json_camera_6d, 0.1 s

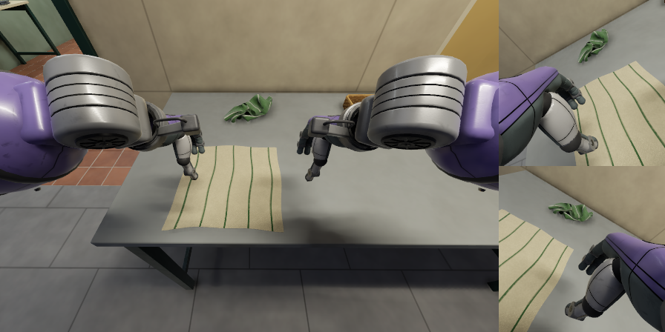R 120 -10 400, -13 65 75, 0 -75 66, 58, tips 15 11 125, 21 83 126, 4 83 125, -13 84 122. L -112 -11 399, 13 65 75, 4 75 -66, 56, tips 15 -11 124, 21 -82 125, 4 -83 125, -13 -82 122. Base. Head 0 49. Camera 461, 0 -66 -75
{"right": {"position": [0.120, -0.010, 0.400], "rotation": [-0.992, -0.085, -0.095, 0.001, -0.753, 0.658], "gripper": 0.058, "thumb": [0.015, 0.011, 0.125], "index": [0.021, 0.083, 0.126], "middle": [0.004, 0.083, 0.125], "ring": [-0.013, 0.084, 0.122]}, "left": {"position": [-0.112, -0.011, 0.399], "rotation": [0.991, -0.116, -0.073, 0.040, 0.752, -0.658], "gripper": 0.056, "thumb": [0.015, -0.011, 0.124], "index": [0.021, -0.082, 0.125], "middle": [0.004, -0.083, 0.125], "ring": [-0.013, -0.082, 0.122]}, "base": [0.000, 0.000, 0.000], "head": [0.001, 0.850]}

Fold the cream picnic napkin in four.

{"right": {"position": [0.119, -0.010, 0.400], "rotation": [-0.992, -0.086, -0.094, 0.003, -0.753, 0.658], "gripper": 0.058, "thumb": [0.015, 0.011, 0.125], "index": [0.021, 0.083, 0.126], "middle": [0.004, 0.083, 0.125], "ring": [-0.013, 0.083, 0.122]}, "left": {"position": [-0.112, -0.011, 0.400], "rotation": [0.990, -0.117, -0.074, 0.040, 0.752, -0.658], "gripper": 0.056, "thumb": [0.015, -0.011, 0.124], "index": [0.021, -0.082, 0.125], "middle": [0.004, -0.083, 0.125], "ring": [-0.013, -0.083, 0.122]}, "base": [0.000, 0.017, 0.000], "head": [0.002, 0.849]}
